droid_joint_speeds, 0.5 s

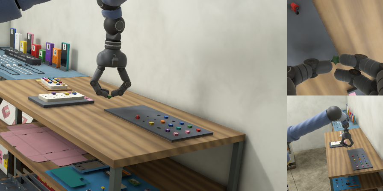R joints -8 116 -9 112 -65 17 26, 539 -693 64, 0 0 -100, 2 100 0, 7, tips 0 -17 159, 15 16 160, -15 9 159. Torso joints 612. Base. Camera -1001 -502 429, 95 -20 -22, -18 -98 9

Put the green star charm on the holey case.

[-0.45, 0.16, 0.46, 0.14, 0.12, 0.00, 0.21, 0.98, 0.000, 0.000, 0.000, 0.000, 0.000, 0.000, 0.000, 0.000, 0.000, -0.001, 0.000, 0.000, 0.000]
